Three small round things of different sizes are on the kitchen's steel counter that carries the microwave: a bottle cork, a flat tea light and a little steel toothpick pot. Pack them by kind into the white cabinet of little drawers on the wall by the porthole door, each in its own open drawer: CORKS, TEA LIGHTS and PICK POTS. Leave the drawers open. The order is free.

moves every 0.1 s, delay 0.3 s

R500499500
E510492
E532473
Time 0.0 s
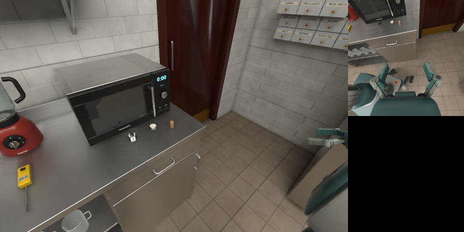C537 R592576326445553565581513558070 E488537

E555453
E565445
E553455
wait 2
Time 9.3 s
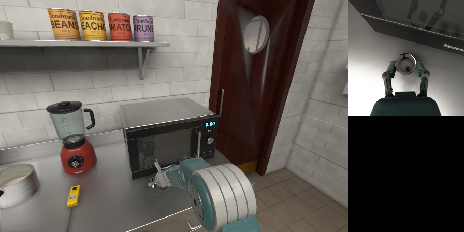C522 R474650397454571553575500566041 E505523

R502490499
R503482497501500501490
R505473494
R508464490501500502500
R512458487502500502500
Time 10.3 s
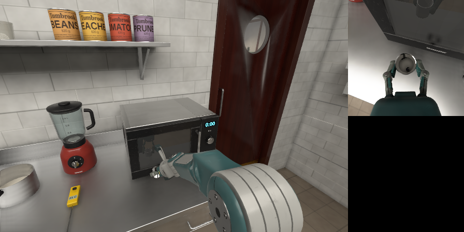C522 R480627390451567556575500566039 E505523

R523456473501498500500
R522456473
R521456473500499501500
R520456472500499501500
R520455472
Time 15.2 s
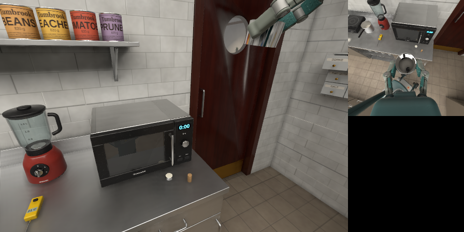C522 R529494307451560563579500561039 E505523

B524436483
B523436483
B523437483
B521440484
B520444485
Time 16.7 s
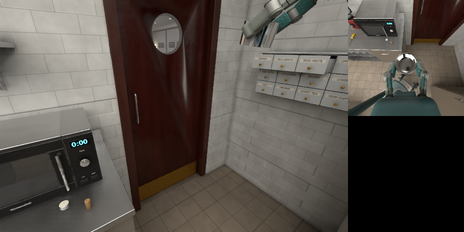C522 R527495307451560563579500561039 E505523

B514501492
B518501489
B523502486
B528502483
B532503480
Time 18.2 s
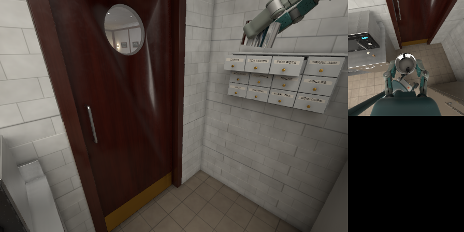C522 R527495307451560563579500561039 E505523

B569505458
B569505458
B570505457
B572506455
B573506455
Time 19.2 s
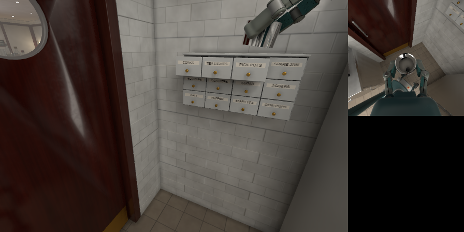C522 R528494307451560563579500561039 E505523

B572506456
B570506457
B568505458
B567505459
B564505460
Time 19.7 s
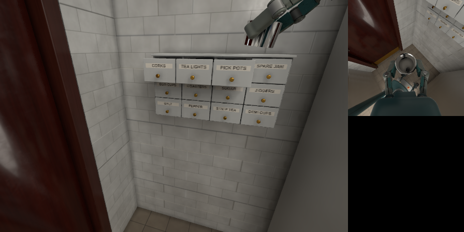C522 R528495307451560563579500561039 E505523

B561505462
B558505464
B555505466
B553504467
B549504470
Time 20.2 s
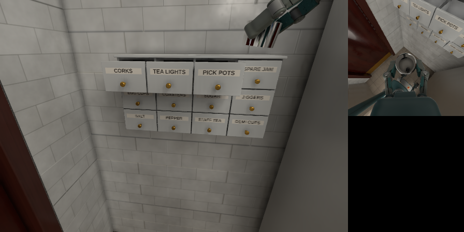C522 R528495307451560563579500561039 E505523

B545504472
B541504474
B537504477
B532503480
B528503483
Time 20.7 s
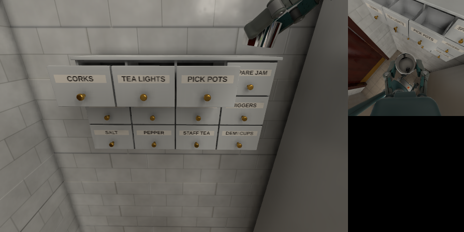C522 R528495307451560563579500561039 E505523

B524502485
B520502488
B515502491
B510501494
B505501497
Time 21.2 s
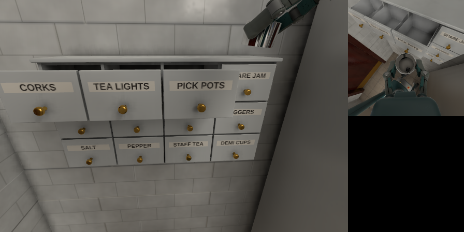C522 R528495307451560563579500561039 E505523

hold
hold
hold
hold
R499500505500499500500
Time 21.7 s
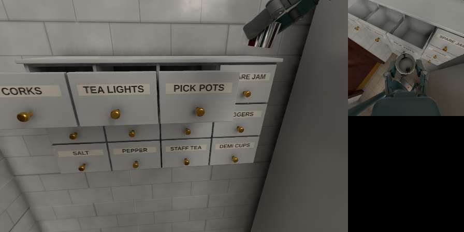C522 R527495307451560563579500561039 E505523

R497501511499498499500
R493503521499496499500
R489505529499495499500
R487506537498494498500
R486506539498493498500
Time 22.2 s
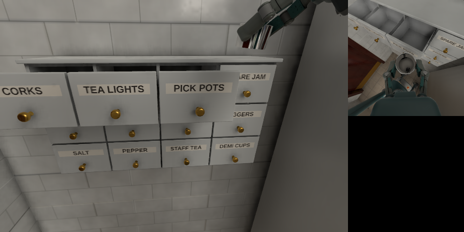C522 R526495311450561562578500563039 E505523

R485508540498492498500
R485509537498493498500
R485512533497494498500
R485515526497494498500
R485518519498495497500
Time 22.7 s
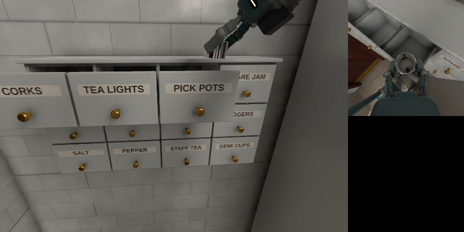C522 R518500331446566552569499572039 E505523

R486521514498497497500
R487522511498497497500
R487523511498497497500
R488522510497497497500
R489521509498498497500
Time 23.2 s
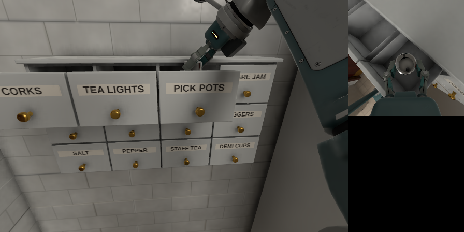C522 R509510344445571544562500578039 E505523

R492520508498498498500
R495518506499499498500
R497515504
R498512502500500499500
R500509501
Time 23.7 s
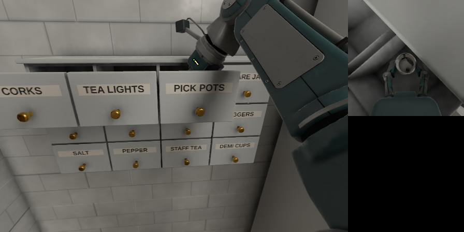C522 R503522349447575538559500581039 E505523

R500506501
R500503500
R501503500499500500500
hold
hold
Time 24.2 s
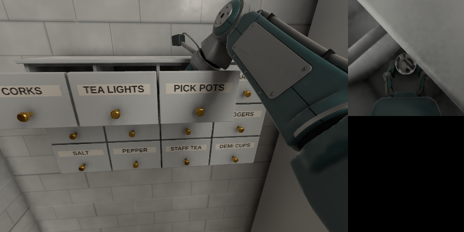C522 R502529351448576538559499581039 E505523

hold
R501498499500500500500
hold
hold
R501499499
R501499499500500500516
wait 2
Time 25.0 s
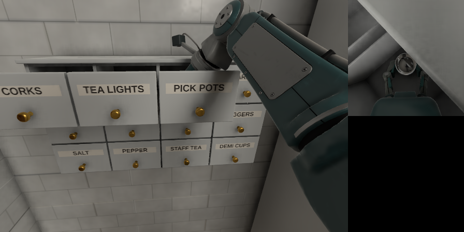C522 R502529351448576538559499581039 E505523

hold
hold
R501497499
R502494498499500500500
R504489496
R506482494500500501500
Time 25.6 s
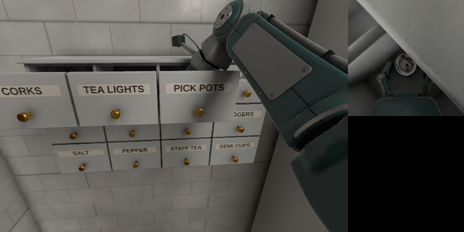C522 R502529351448576538559499581055 E505523

R508474490501500502500
R511470487502501502500
R516467485503503503500
R519465483503504505500
R521465480503504505500
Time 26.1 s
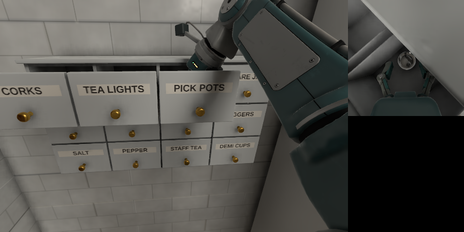C522 R504522349447576538559501581055 E505523

R522467476504505505500
R520473469504506504500
R519479461504507503500
R518486454503508503500
R516491452503508503500
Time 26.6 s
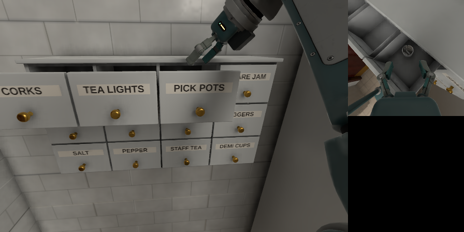C522 R513504339445569547565501576055 E505523

R515493454503507503500
R513494461502506502500
R509495473501504501500
R505497485500503501500
R503499494
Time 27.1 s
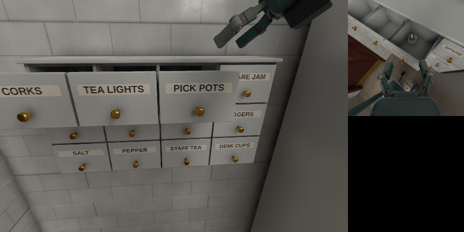C522 R522497316448562558575500566055 E505523

hold
hold
hold
B498500502
B495501507
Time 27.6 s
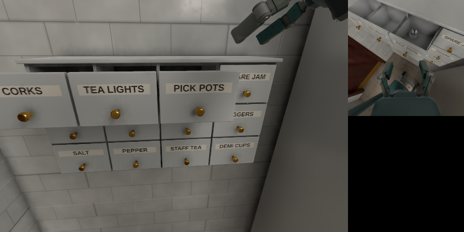C522 R524496308450561561578501563055 E505523

B490503514
B485504521
B480505527
B476506532
B472507538
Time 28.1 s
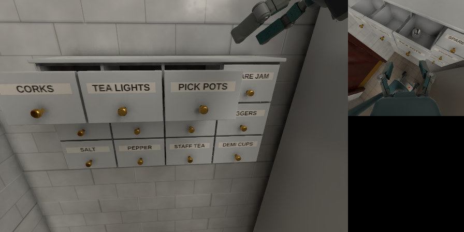C522 R524497308450561561578501563055 E505523

B468507544
B464508550
B461508554
B457509559
B453510564
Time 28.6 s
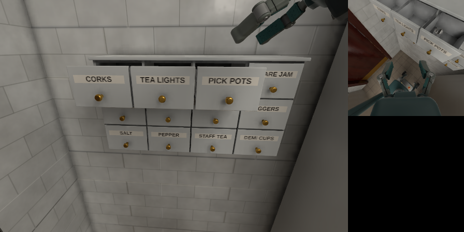C522 R524496308450561561578501563055 E505523

B450510568
B448511571
B446511575
B444511577
B442511580
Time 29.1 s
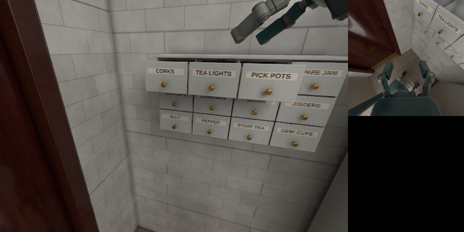C522 R524496308450561561578501563055 E505523

R502499499501500500500 B441511581
B440511582
B439512582
B439512583
B439511583
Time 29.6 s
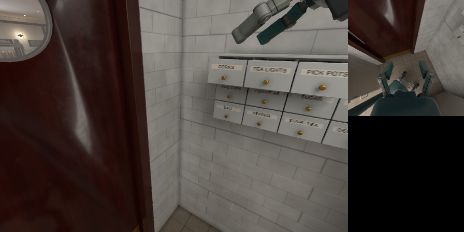C522 R525496308450561562578500563055 E505523

B439511583
R503498499 B441511582
B441512581
B443512578
B445511576
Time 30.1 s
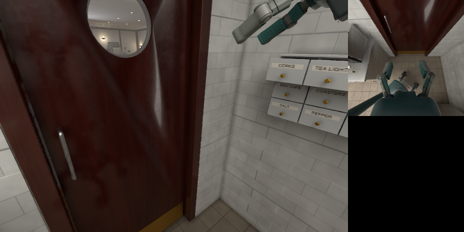C522 R525496308450561562578500563055 E505523

B446510574
B449510569
B452510566
B456509562
B458509558
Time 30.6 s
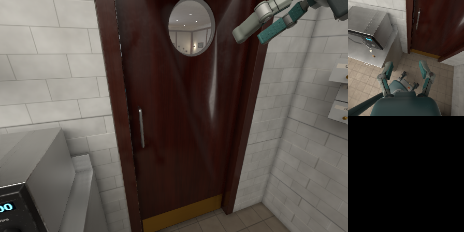C522 R525496308450561562578500563055 E505523

B462509552
B466508547
B470507542
B474506537
B478505530
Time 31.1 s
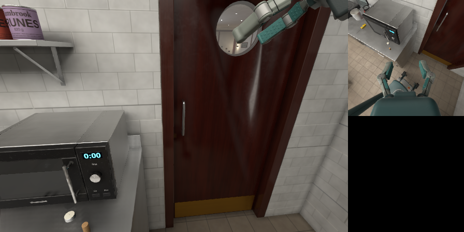C522 R525496308450561562578500563055 E505523

B482504524
B487504518
B491503513
hold
hold
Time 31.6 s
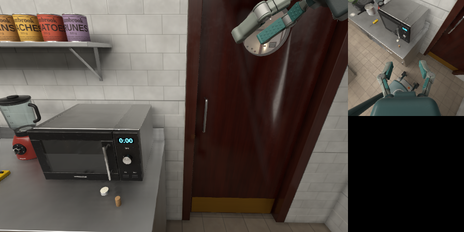C522 R525496308450561562578500563055 E505523

hold
hold
hold
R499501505500499500497
R497503511500498500500
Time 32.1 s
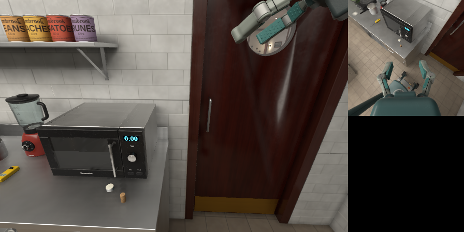C522 R524496308450561562578500563055 E505523

R493507520500496500500
R490511528500495500500
R486516536500494500500
R482519540500494500500
R480522540500494500500
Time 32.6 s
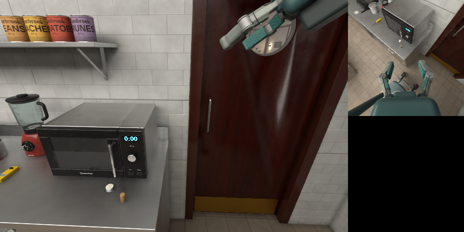C522 R522499314447561559575500566052 E505523

R479524539500495500500
R477528534500496500500
R476531529500496500500
R476534524500496500500
R475537520500497500500
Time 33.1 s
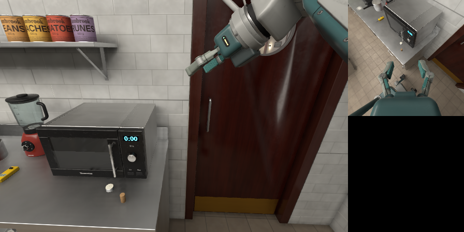C522 R511512336442562553567500574052 E505523

R475540515500498500500
R476542512500498500500
R478544509500498500500
R479544507
R480545504500499500500
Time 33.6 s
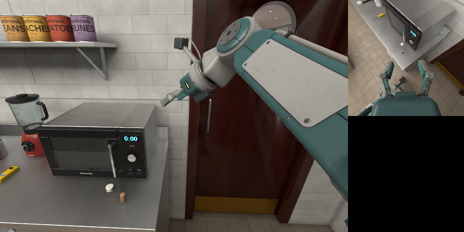C522 R496533348439562549563500578052 E505523

R481546502
R482546501500499500500
R482547502500499499500
R482547504500499499500
R482545507500499500500
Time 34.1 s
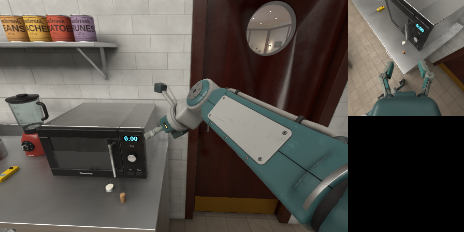C522 R484559351438563547561500579052 E505523

R482545510
R481545511499499500500
R481544511
R481545512
R482544511
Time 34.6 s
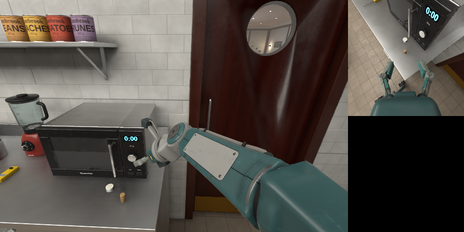C522 R474583355438563546559500580052 E505523

R482545510
R481546509
R482544508500499500500
R484539507
R487531506
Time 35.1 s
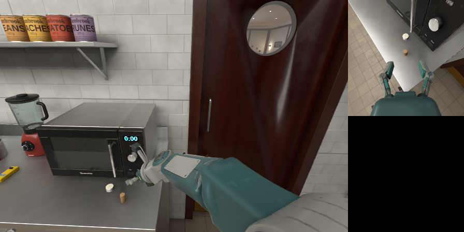C522 R462611362438564545559500581052 E505523

R491522504
R495513502
R498505500
hold
hold
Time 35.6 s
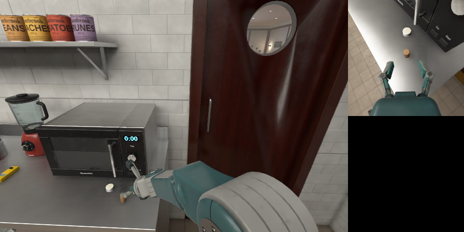C522 R455630366437564544558500581052 E505523

hold
hold
R501497498
R500497498
hold
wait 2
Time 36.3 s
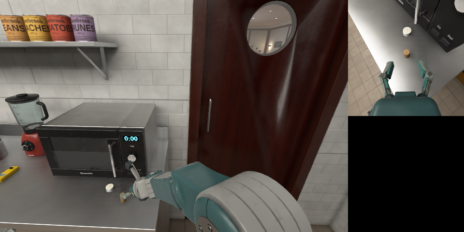C522 R454630366437564544558500581052 E505523

R499503501500500499500
R496509503
R492516506500500499500
R489522509499500498500
R487525510
R488523509500501499500
